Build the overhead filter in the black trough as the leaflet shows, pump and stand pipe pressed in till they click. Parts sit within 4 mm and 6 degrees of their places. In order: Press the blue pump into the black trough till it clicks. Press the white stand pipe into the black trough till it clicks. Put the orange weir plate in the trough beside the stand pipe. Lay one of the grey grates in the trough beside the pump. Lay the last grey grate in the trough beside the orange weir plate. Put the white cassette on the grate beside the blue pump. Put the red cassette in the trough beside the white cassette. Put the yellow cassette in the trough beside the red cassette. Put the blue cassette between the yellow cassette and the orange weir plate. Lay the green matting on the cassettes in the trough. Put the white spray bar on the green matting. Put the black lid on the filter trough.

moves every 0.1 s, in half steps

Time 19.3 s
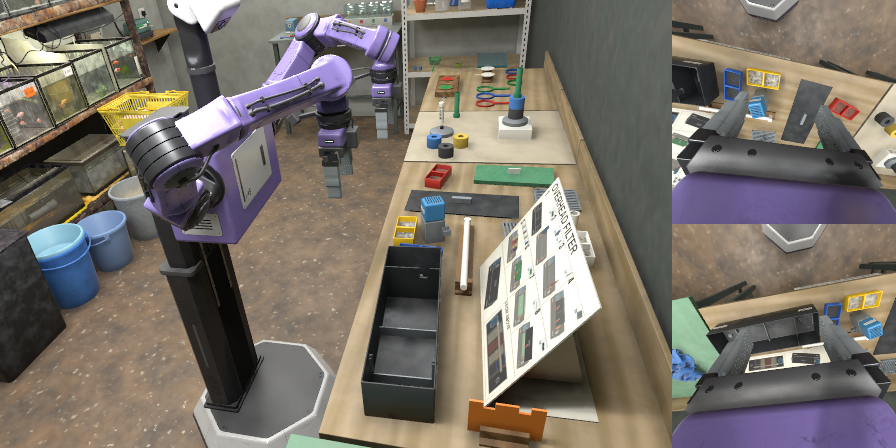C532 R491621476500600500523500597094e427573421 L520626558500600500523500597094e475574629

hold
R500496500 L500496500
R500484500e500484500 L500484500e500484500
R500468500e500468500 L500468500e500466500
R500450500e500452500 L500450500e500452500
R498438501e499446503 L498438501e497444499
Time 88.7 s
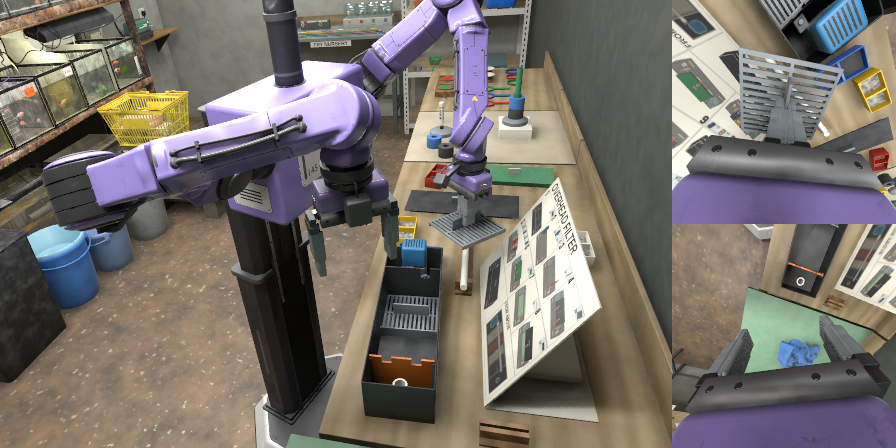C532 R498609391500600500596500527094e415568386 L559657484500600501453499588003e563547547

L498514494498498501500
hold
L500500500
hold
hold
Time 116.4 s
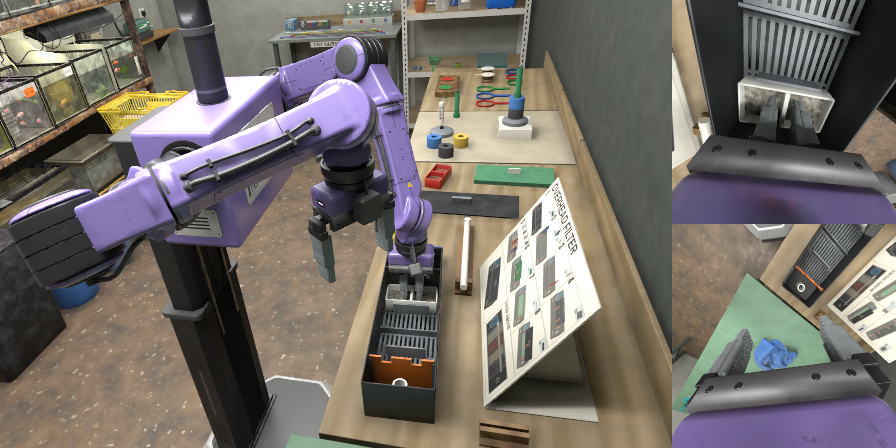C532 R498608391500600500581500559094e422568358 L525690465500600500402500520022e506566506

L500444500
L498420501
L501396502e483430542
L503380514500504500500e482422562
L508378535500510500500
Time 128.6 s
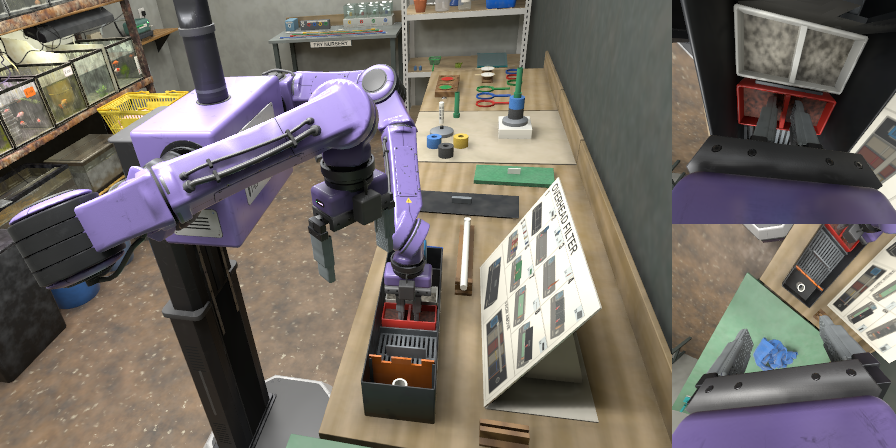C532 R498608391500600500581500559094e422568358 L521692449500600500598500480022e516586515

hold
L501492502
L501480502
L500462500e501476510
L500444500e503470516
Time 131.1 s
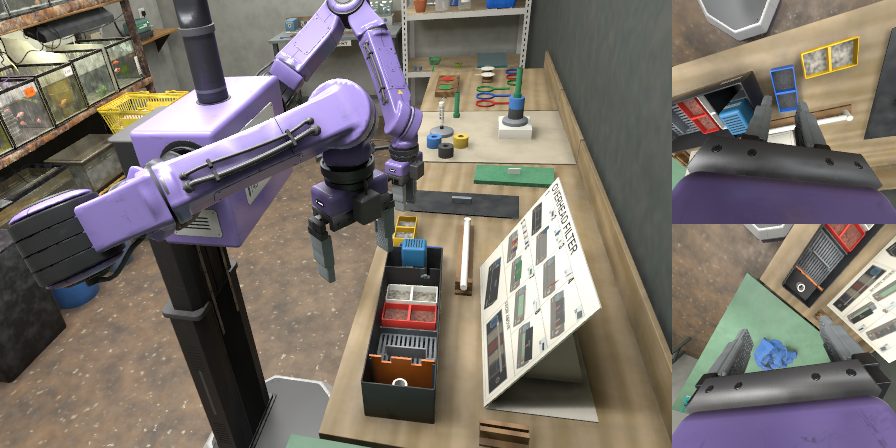C532 R498608391500600500581500559094e422568358 L527660515500600500560500580034e503548570

L509566597500454500500
L509574597500454500500e502522529
L507580593500454500500e511530524
L508584588502456499500e517534517
L507576574502464499500
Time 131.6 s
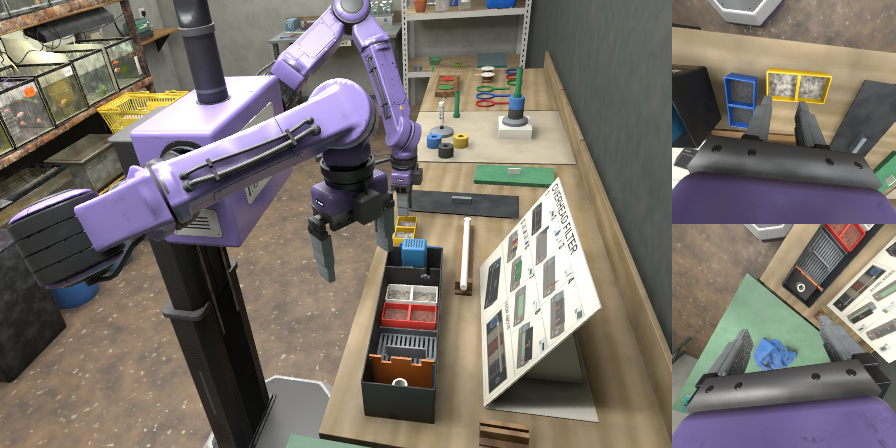C532 R498608391500600500581500559094e422568358 L529677535500600499530501596034e503553577

L505558551502476499500
L501534527
L500516511500494500500
hold
hold
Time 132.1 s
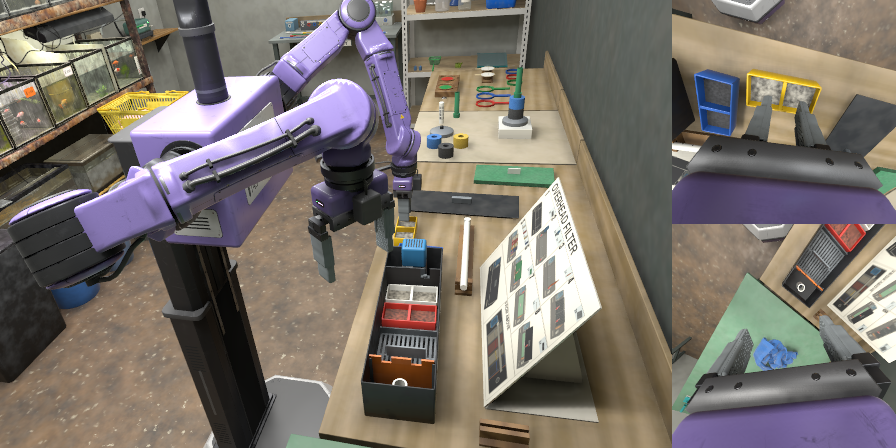C532 R498608391500600500581500559094e422568358 L530683540500600500521500598034e506557577

hold
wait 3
L499510498
L501524497
L501544497500502500500
L503556497e534536471
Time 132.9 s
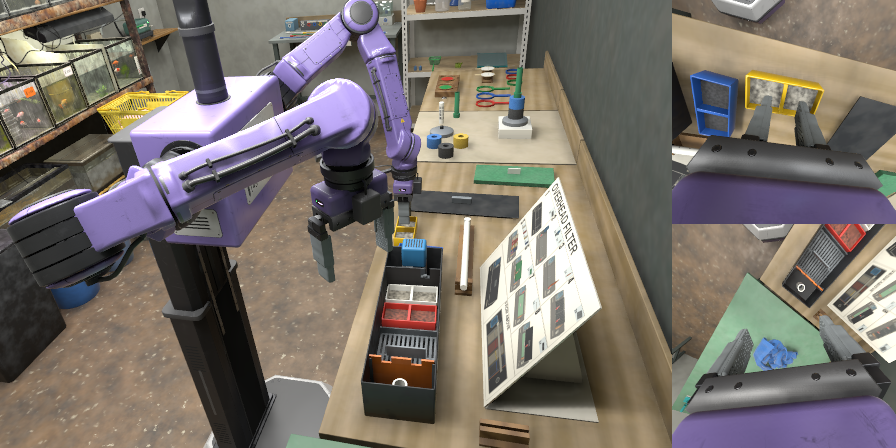C532 R498608391500600500581500559094e422568358 L530687540500600500521500598034e508559575

L501554497e531536474
L499542498e523530481
L497524499e513518489
Le504508494
L500502500
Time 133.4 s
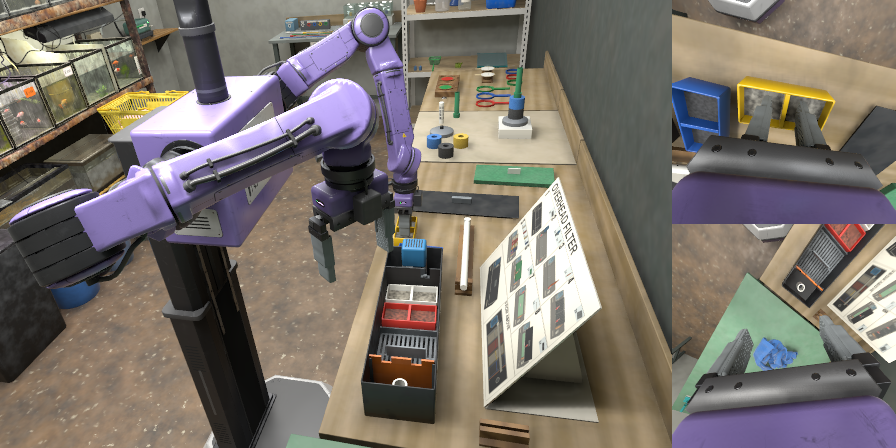C532 R498608391500600500581500559094e422568358 L530695539500600500522500598034e513564571

hold
L500500500
L500500500500500500466
hold
hold
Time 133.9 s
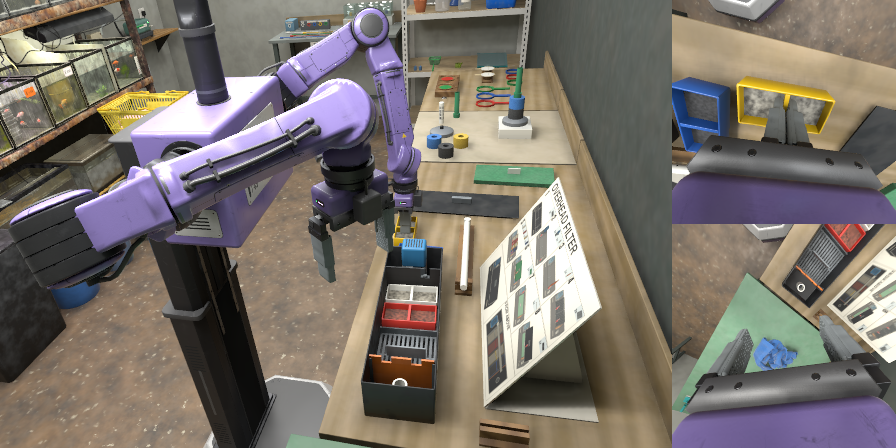C532 R498608391500600500581500559094e422569358 L530695539500600500522500598005e513564571

hold
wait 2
L500486500
L500470500
L501438496500502500500e470460523
L500412487500506500500e456448532
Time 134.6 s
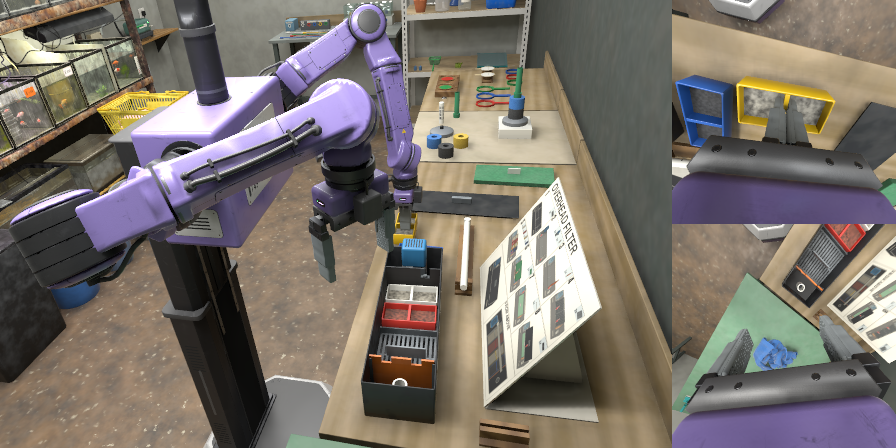C532 R498608391500600500581500559094e422568358 L530691539500600500522500597005e510561573

L499394468502516499500e451442528
L500388451500524500500e452448521
L502390434500532500500e460454508
L503394425500538500500e470462500
L502402416500542500500e481472490
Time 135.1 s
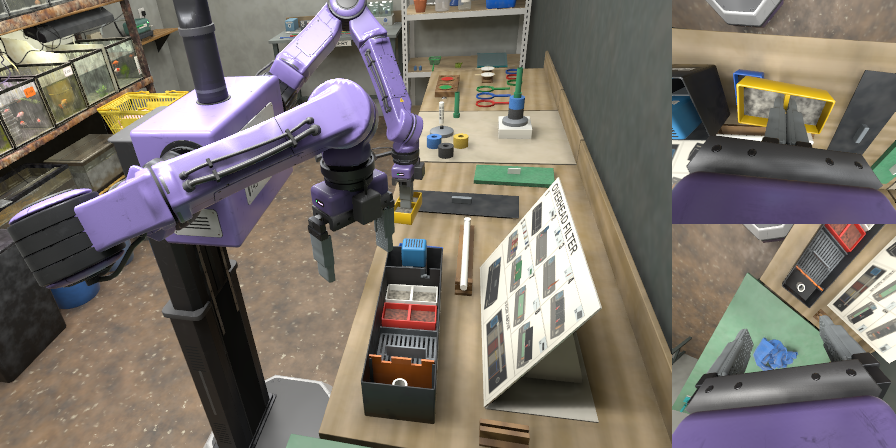C532 R498608391500600500581500559094e422568358 L530667529500600500539500592005e501550577

L502408415500542500500e490478482
L503420412500544500500
L501432413500544500500
L502446410500544500500
L502456410498544501500
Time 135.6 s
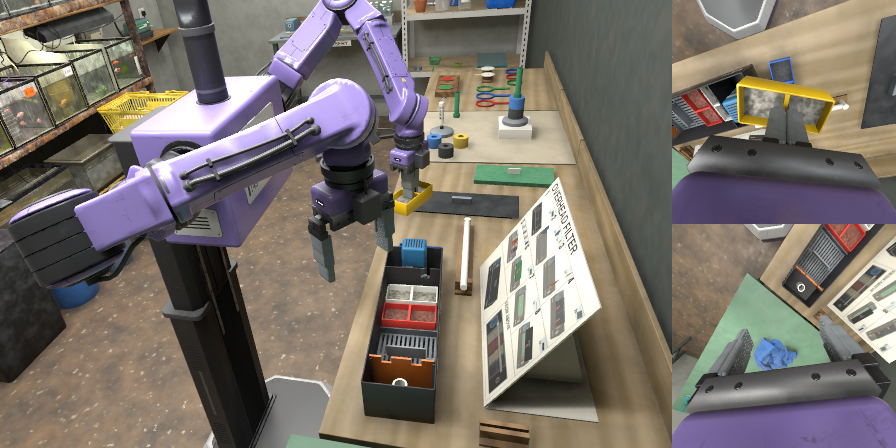C532 R498608391500600500581500559094e422568358 L531651510500600501567499574005e501545570

L503470412498544501500e526508453
L503480412498544501500e531514449
L503496412500544500500e534520441
L503506412500544500500e534524435
L503522412500544500500e535532430
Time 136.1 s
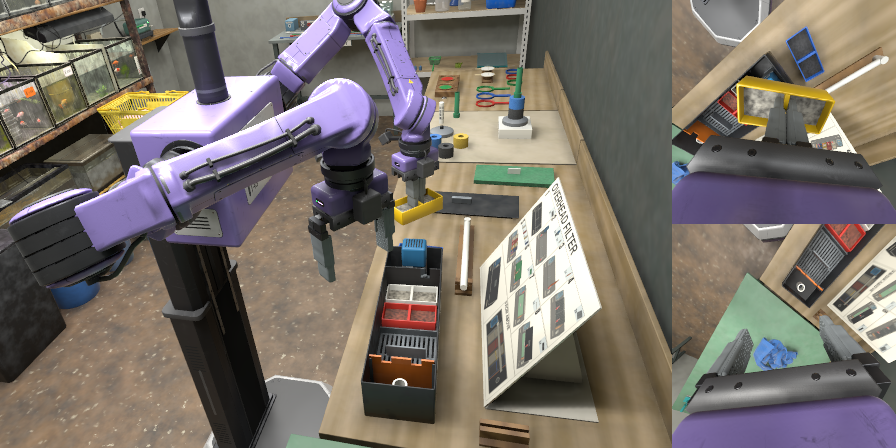C532 R498608391500600500581500559094e422568358 L531647491500600501588500548005e507548558

L503532412500542500500e536538428
L502544416497542499500
L502548423497538499500
L502544440497530499500
L500532460499520498500
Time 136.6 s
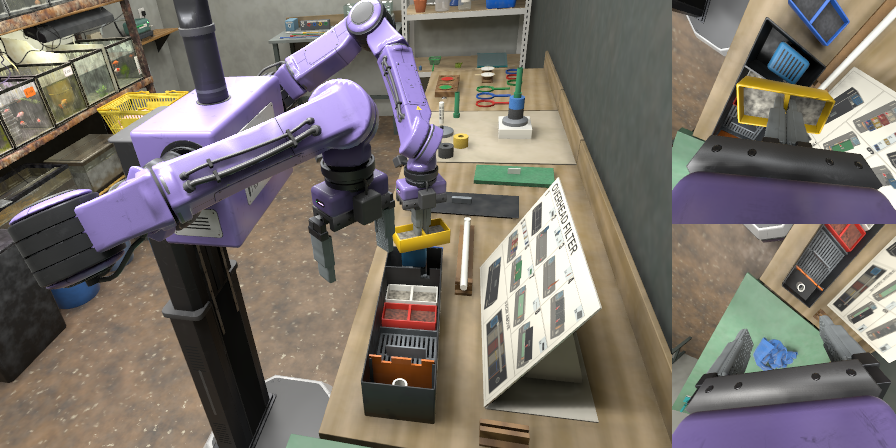C532 R498608391500600500581500559094e422568358 L532656473500600500598500519005e514557542

L501520478
L499508492500504500500
hold
hold
hold
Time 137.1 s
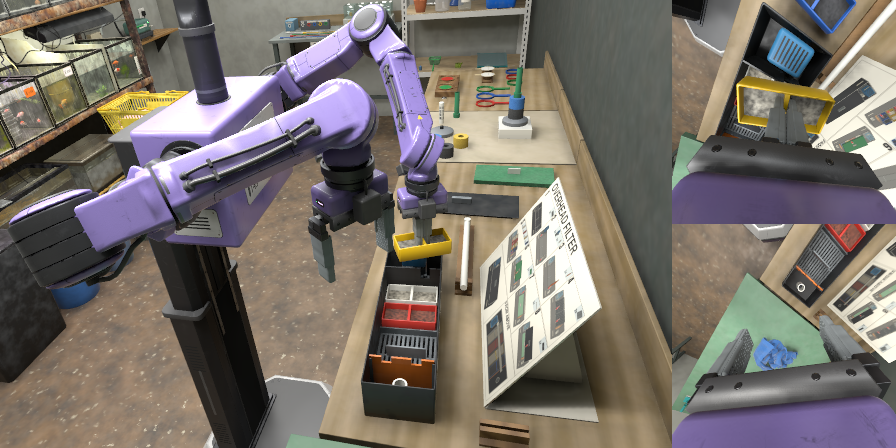C532 R498608391500600500581500559094e422568358 L532658470500600500599500515005e515559540

hold
B500500499
B500500491
B500500475
R497500499 B500500457
B500500443
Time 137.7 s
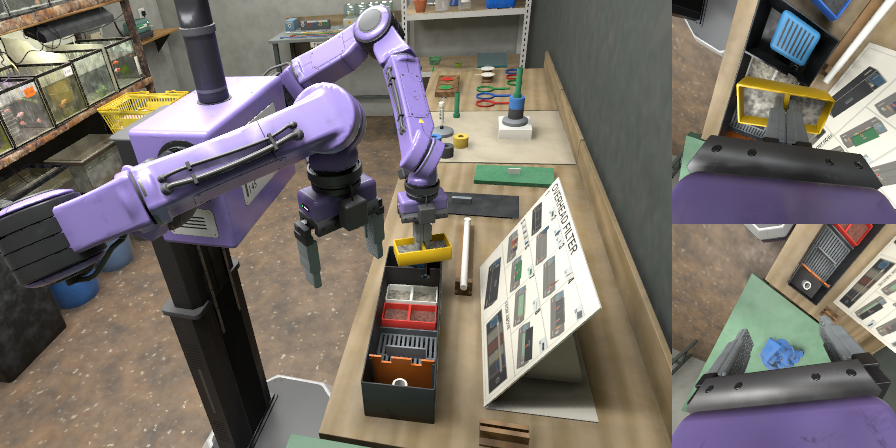C532 R492608387500600500585500553094e413568358 L531658463500600500600500508005e518559533

L496498495 B500500434
R495500498 B500500431
L499498498500502500500 B501500435
R499498503 B501500444
B501500456
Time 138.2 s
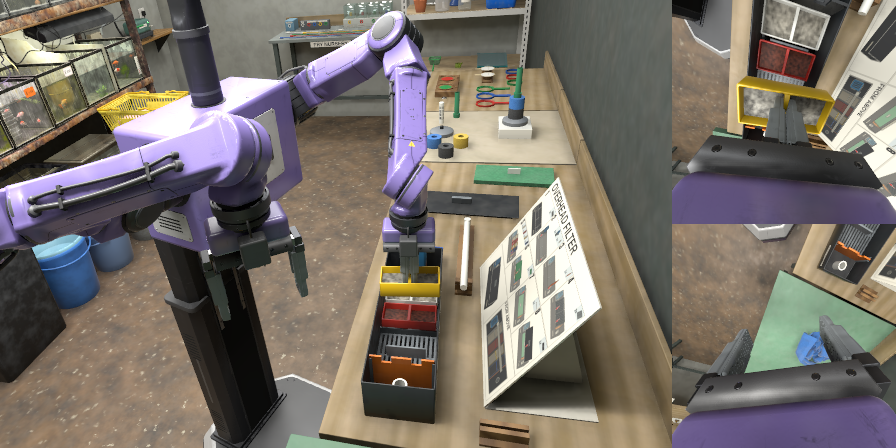C532 R464609372500600500595500532094e382569363 L520658437500600501599500484005e525559509

L501500504 B500500472
R503500501 L501500504
R505500502 L502500506498498501500
hold
hold
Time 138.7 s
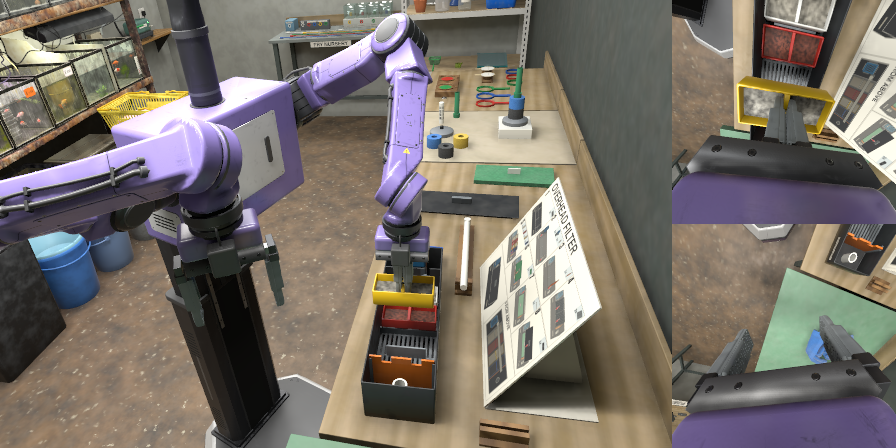C532 R459609370500600500596500528094e376568365 L518658433500600500598500480005e526559504

hold
hold
hold
R498498501
hold
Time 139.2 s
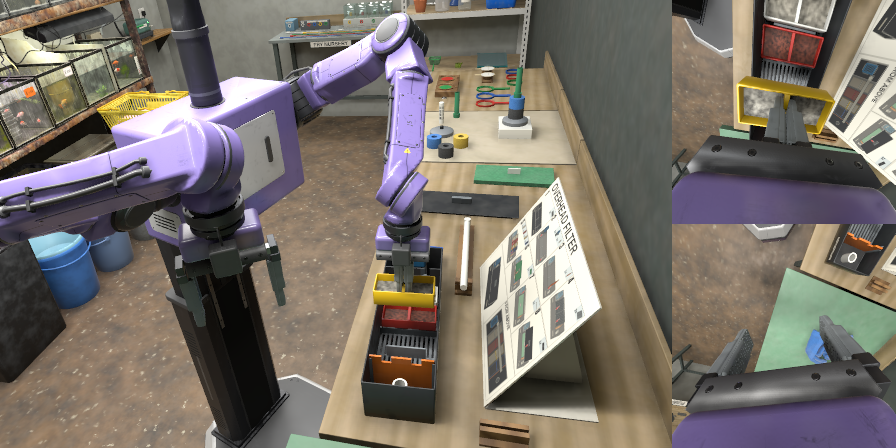C532 R459609370500600500596500528094e376568365 L518658433500600500598500480005e526559504

hold
hold
hold
hold
hold
hold
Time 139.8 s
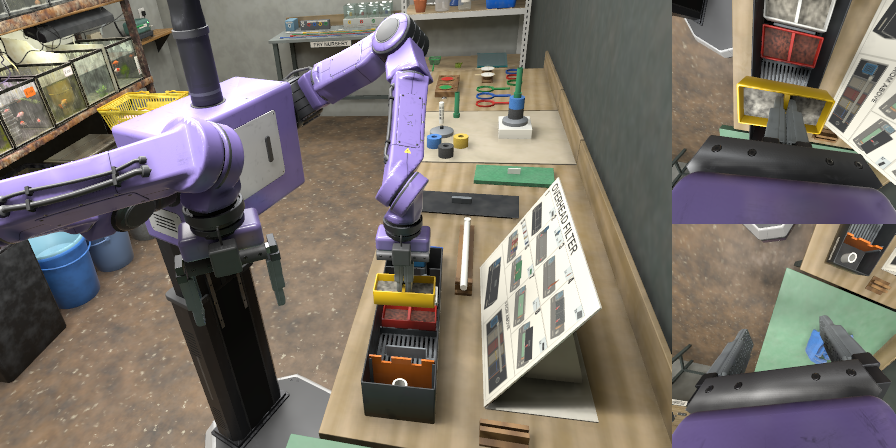C532 R459608370500600500596500528094e376568365 L518658433500600500598500480005e526559504

L501510502
L501522502
L501540502
L501550504502500499500
L501550504
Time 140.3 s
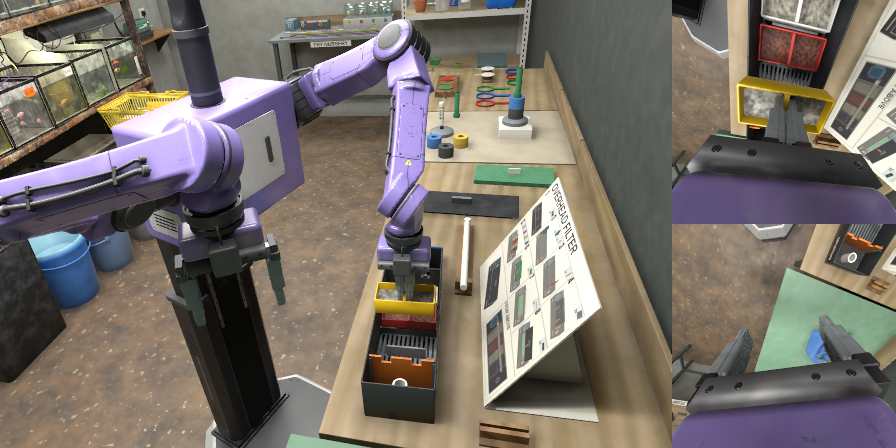C532 R459608370500600500596500528094e376568365 L518665433500600500598500480005e527562502

L501544502
L501544502
L501548502e505530485
L500556500e507536483
L500562500e506540481
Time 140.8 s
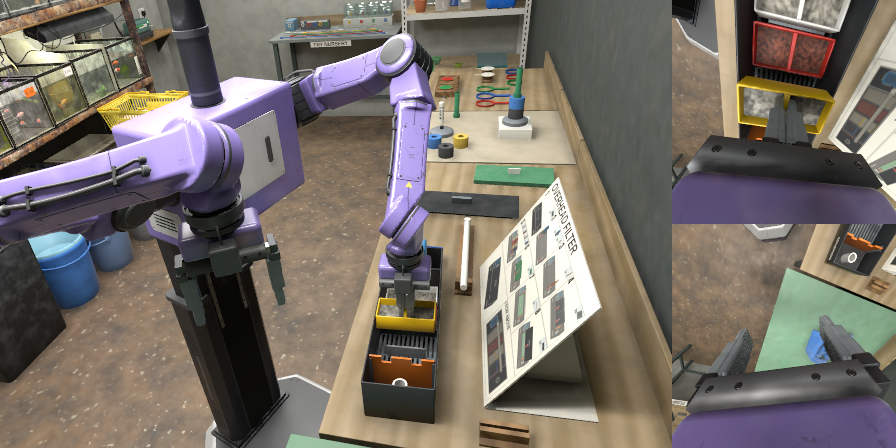C532 R459608370500600500596500528094e376568365 L518676433500600501598500480005e528568498

L500562500e503540480
L500558500
L500550500
L499542498
L499532498
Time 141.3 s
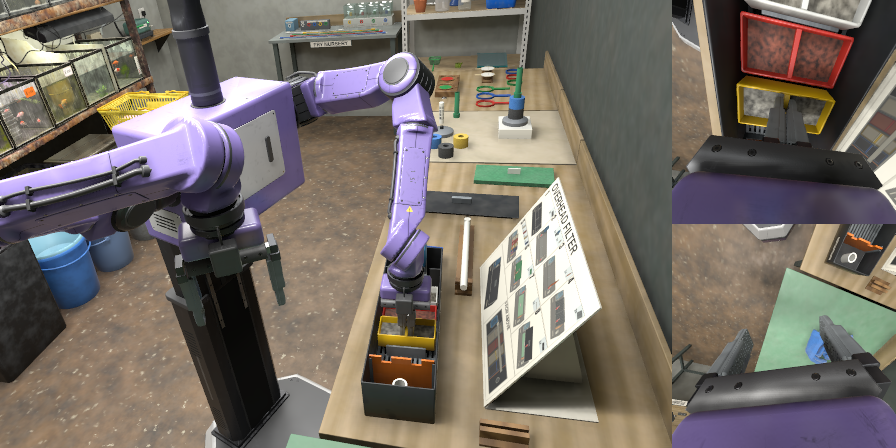C532 R459608370500600500596500528094e376568365 L519688433500600501598500480005e528575494

L497526499
L500520500
L501516502
L501510502
hold
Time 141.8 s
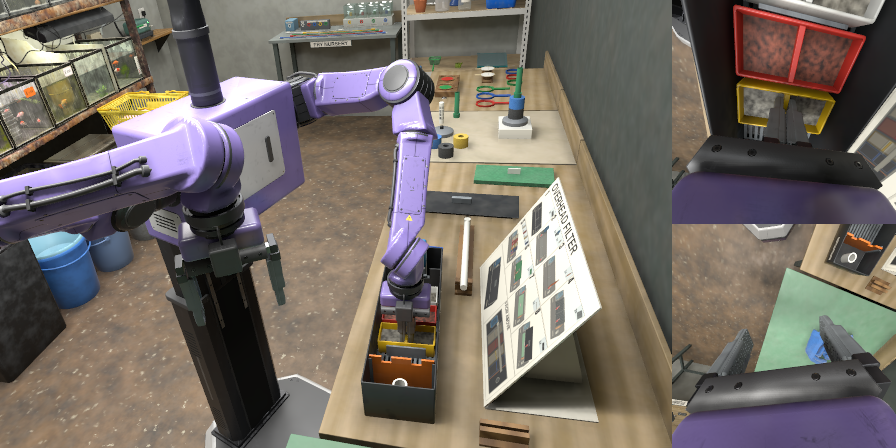C532 R459608370500600500596500528094e376568365 L518692433500600500598500480005e528578493

hold
hold
L500502500500500500517
hold
hold
hold
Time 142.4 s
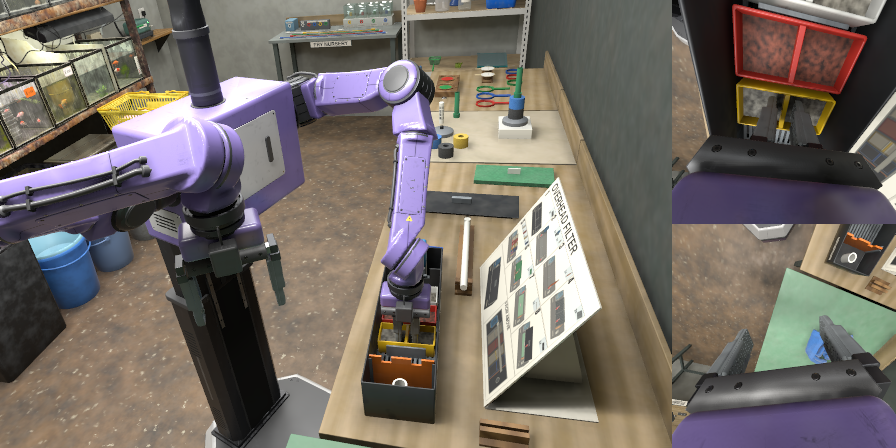C532 R459608370500600500596500528094e376568365 L518692433500600500598500480022e528579493

L500492500
L500480500
L500462500
L499444503e502466518
L499422503e501452527
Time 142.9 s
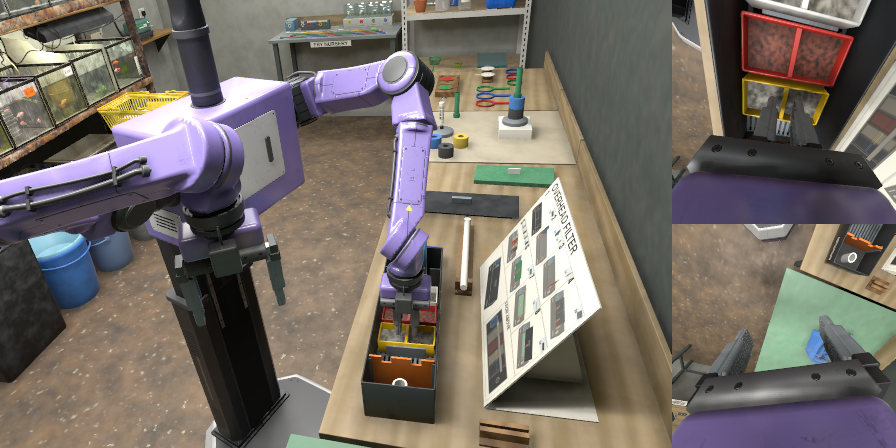C532 R459608370500600500596500528094e376568365 L518685433500600500598500480022e528575494

L499396504e501438538
L505386520500500500503e500428555
L511390549500502500500e506428576
L519412584502504499500e510436600
L525434612e514448618
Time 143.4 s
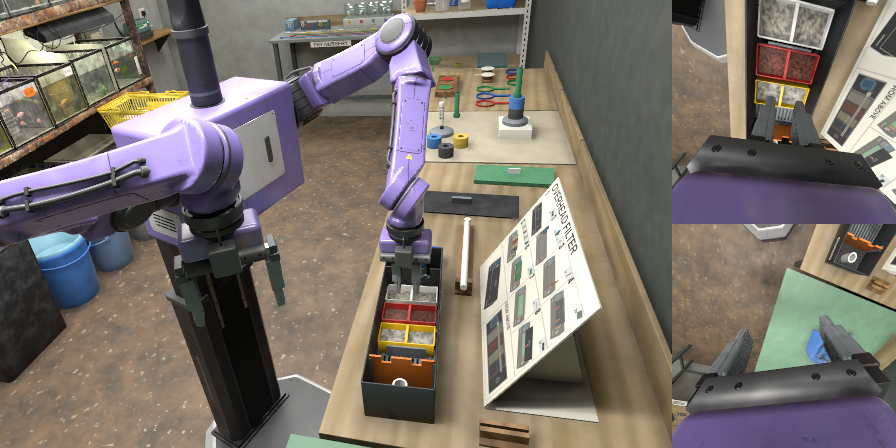C532 R459608370500600500596500528094e376568365 L521663442501600500598499479025e528560508

L530456627503506501504
L530472634501506502500
L530484634501506502503
L528496634500506500500e497502641
L529506636502506499500e493518641
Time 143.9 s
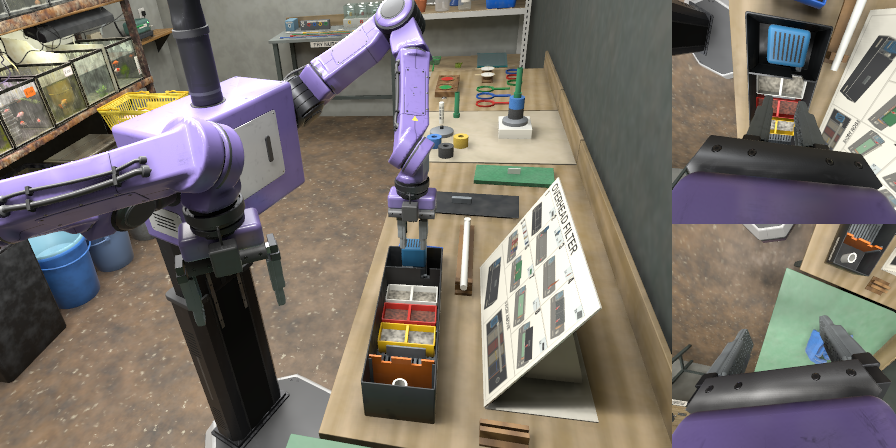C532 R459608370500600500596500528094e376568365 L527658471500600499597499475032e530555537

L529516636502506499500e485532643
L529526636503506501504e477544640
L528538632503506501500e469556640
L528550626503506501500e464570627
L524564617502506499500
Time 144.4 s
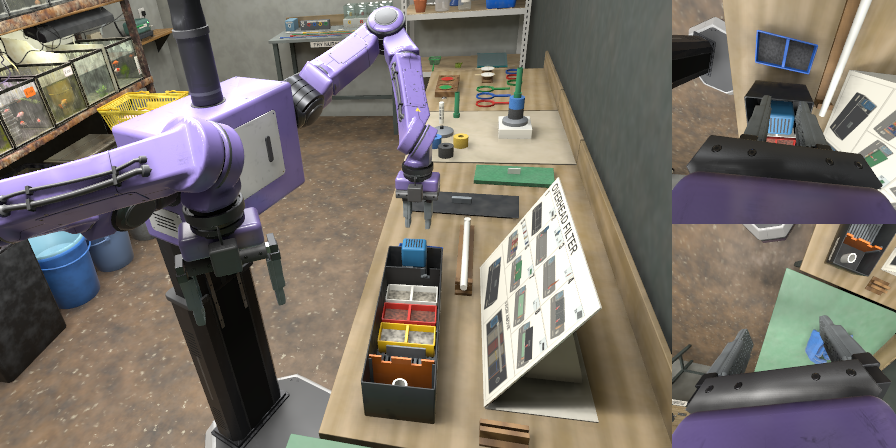C532 R459608370500600500596500528094e376568365 L534665499500600499596500471036e524565568

L518580591502506499500
L509592556e497562533
L504588528e516544498
L500568511e519528489
L501538502
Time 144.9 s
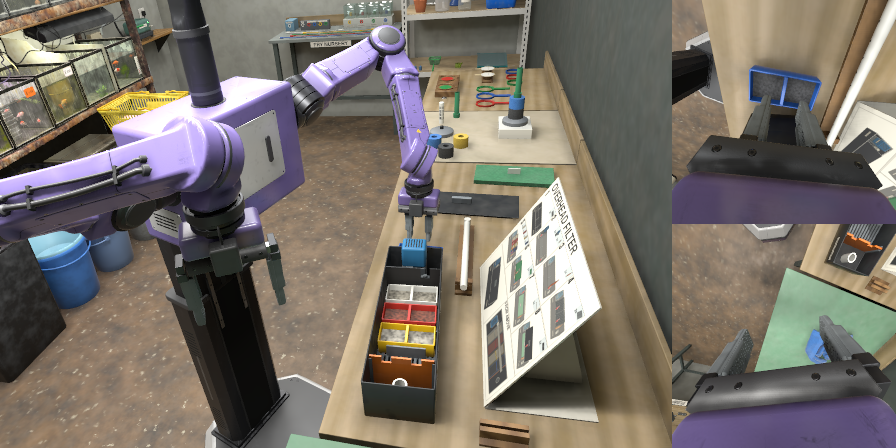C532 R459608370500600500596500528094e376568365 L535682509500600500595500468036e523577577

L500516500
hold
hold
hold
hold
hold
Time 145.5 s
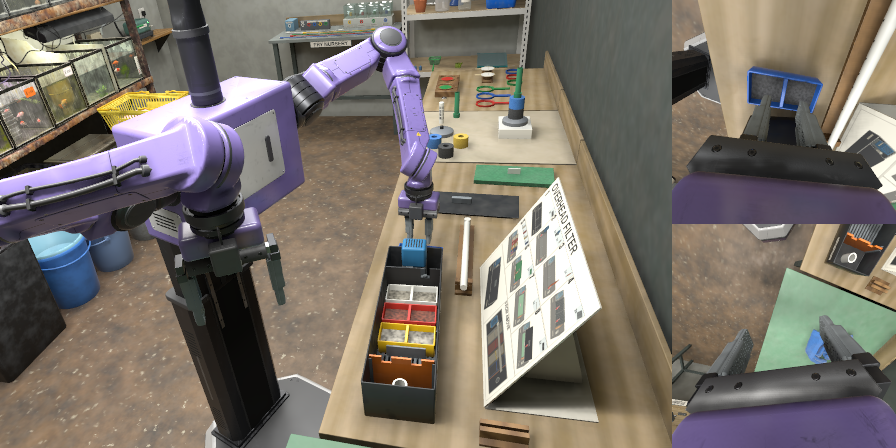C532 R459608370500600500596500528094e376568365 L535683509500600500595500469036e524578575

hold
L499512503
L499526504
L500546506
L502558506500498500500
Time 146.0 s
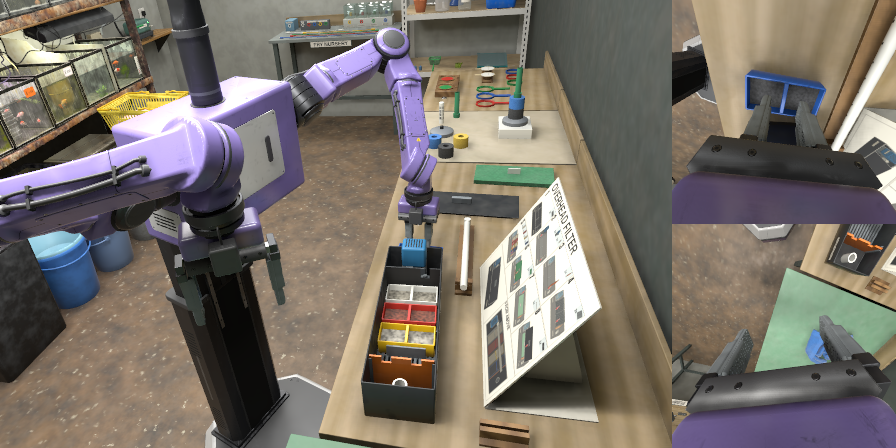C532 R459608370500600500596500528094e376568365 L535688510500600500595500469036e526579574

L501556504
L501544502
L500524500
hold
hold
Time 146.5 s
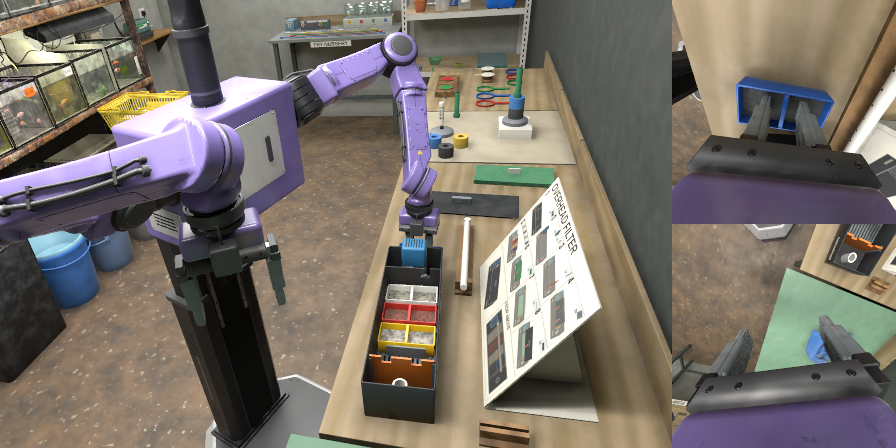C532 R459608370500600500596500528094e376568365 L536695510500600500595500469036e529581569

hold
L500500500500500500464
hold
hold
hold
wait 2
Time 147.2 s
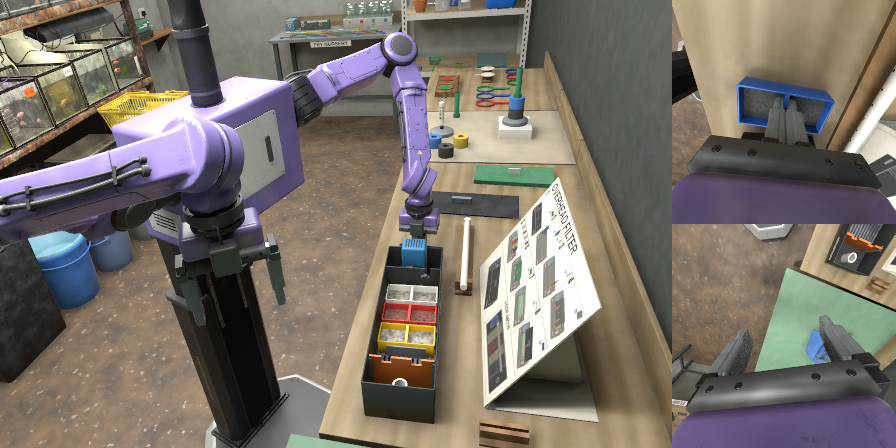C532 R459608370500600500596500528094e376568365 L536695510500600500595500469005e529581569

L500484500e490502519
L500464500
L500430500
L499398498
L496376489
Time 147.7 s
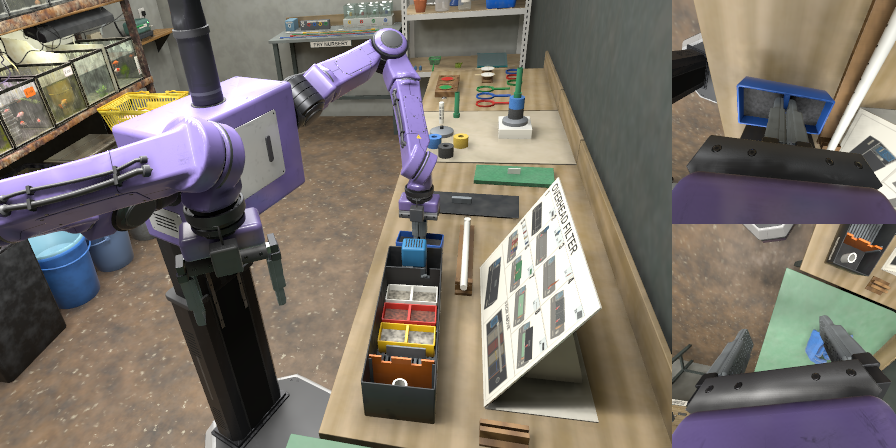C532 R459608370500600500596500528094e376568365 L536682510500600500595499470005e524579576

L493368479e463456528
L490374459e483440495
L486384437503498501500e503428461
L481410409501496502500
L474438386501496502500
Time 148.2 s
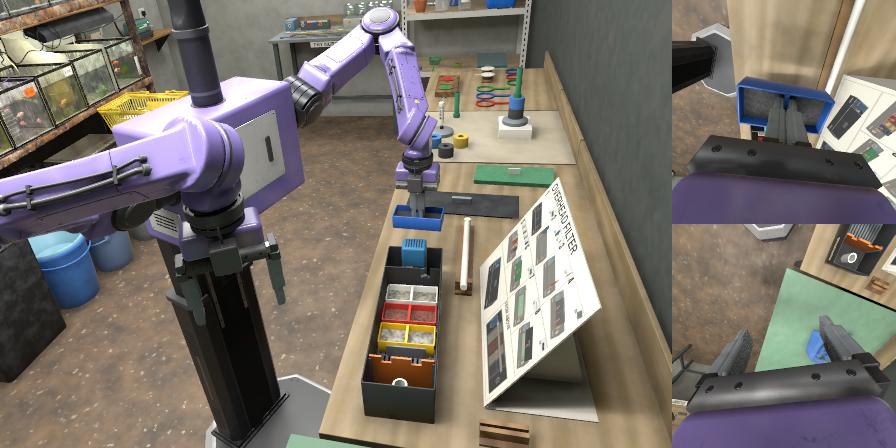C532 R459608370500600500596500528094e376568365 L533658498500600501596500471005e521566573

L469470371498496501500
L468492361498496501500e540450344
L467510359498494501500e536474343
L468520361
L466524361498496501500
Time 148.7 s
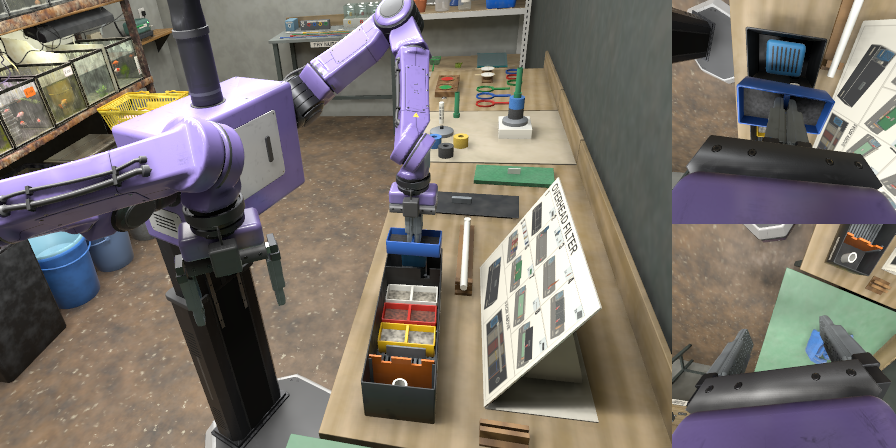C532 R459608370500600500596500528094e376568365 L527658469500600501597500474005e529555540

L466526361496496501500
L466524361496494501500e497522361
L468524361e492534369
L466524361498494501500e483540374
L466526363e473544376
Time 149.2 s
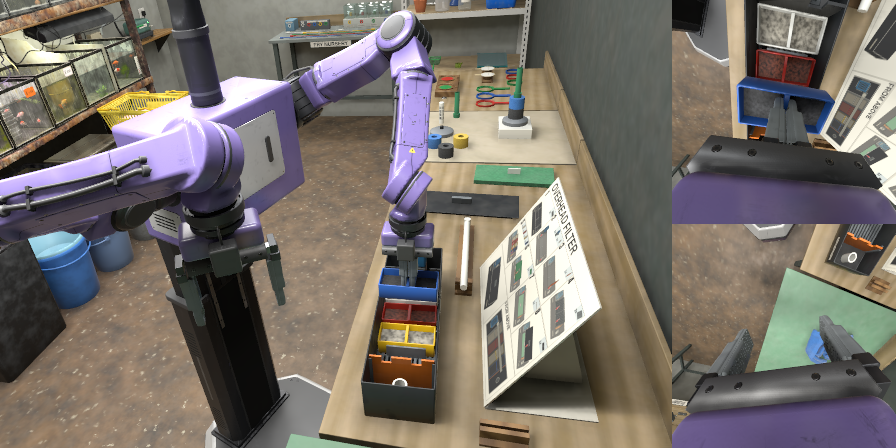C532 R459608370500600500596500528094e376568365 L520663439500600501598501478005e529559510

L468524367497496499500e469548388
L470522379497496499500e467550401
L476520409
L484518442
L492512471498498501500
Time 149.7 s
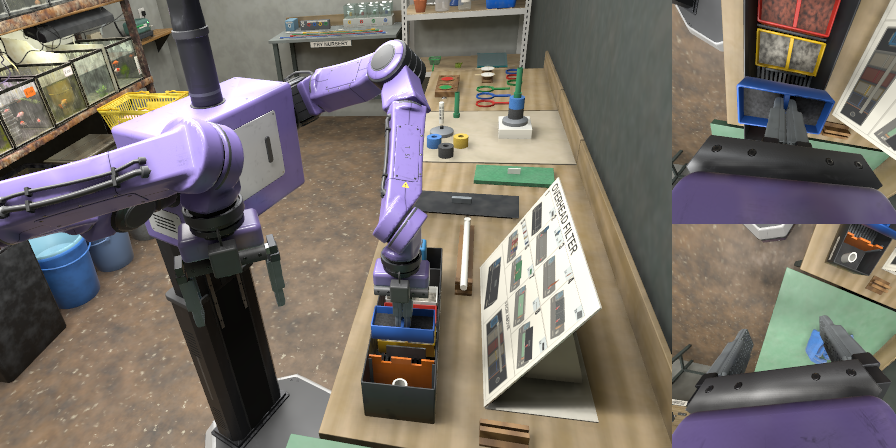C532 R459608370500600500596500528094e376568365 L515667418500600501598500480005e523568491

hold
hold
hold
hold
hold
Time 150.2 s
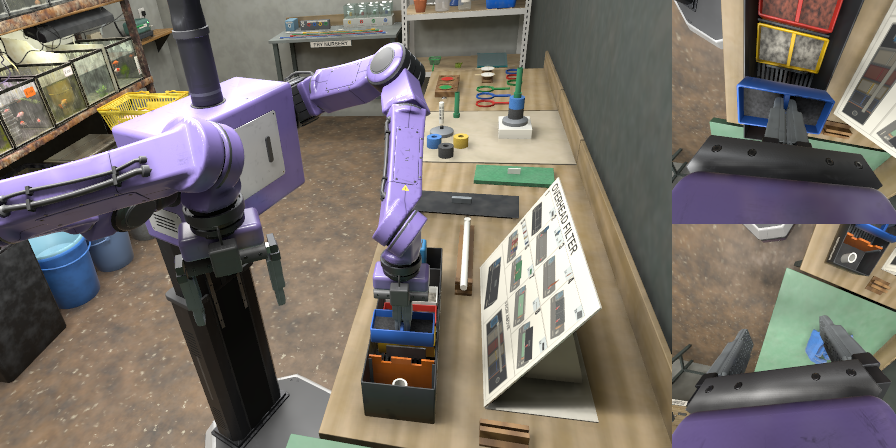C532 R459608370500600500596500528094e376568365 L515668418500600500598500480005e522570489

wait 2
L501506504
L502514506
L502530506
L501544502
L499558496
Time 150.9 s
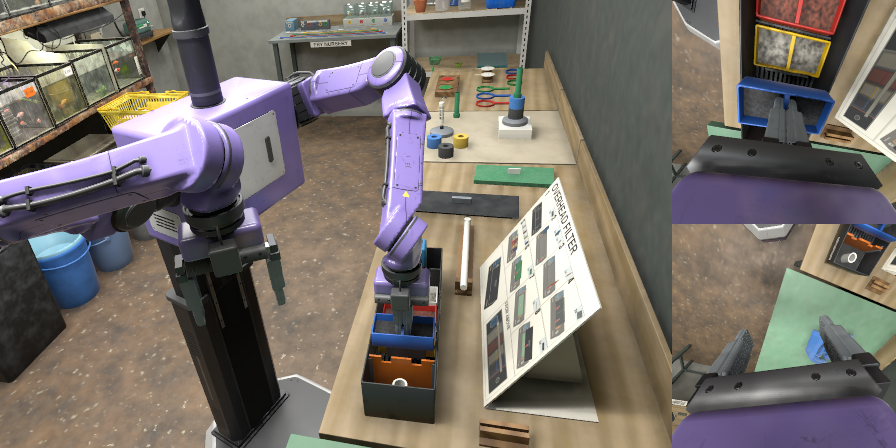C532 R459608370500600500596500528094e376568365 L516672418500600500598500481005e522572489

L497566492
L498568494
L499566496e498546484
L500558500e500542489
L501550502
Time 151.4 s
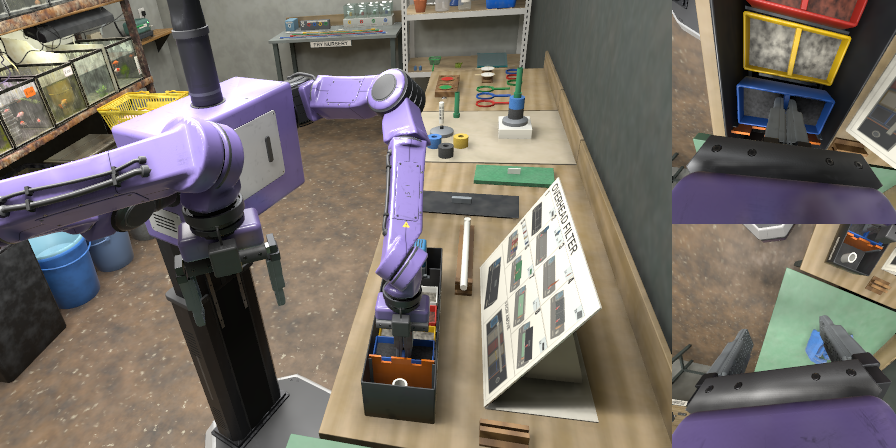C532 R459608370500600500596500528094e376568365 L515687417500600501598500480005e522581484

L501536502
L501524502
L501514502
hold
hold
